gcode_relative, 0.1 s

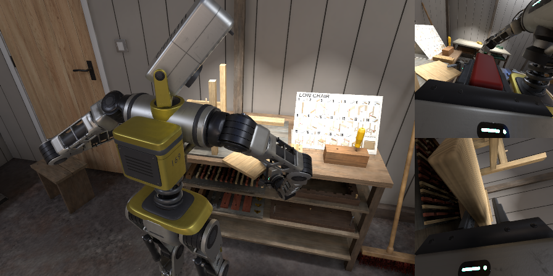R 493 -177 788, 67 75 2, -2 -1 100, 37. L 207 149 1057, 16 -99 3, -99 -16 0, 42. Base. Camera -559 -461 1620, 74 41 -53, 46 -89 -4

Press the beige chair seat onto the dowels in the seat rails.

T1 G91 G1 X-5.2 Y-6.6 Z0.0 A0.0 B0.0 C0.0 S37.8
T2 G91 G1 X0.0 Y0.0 Z0.0 A0.0 B0.0 C0.0 S31.8
M100 (base) 0.3 0.1 0.1
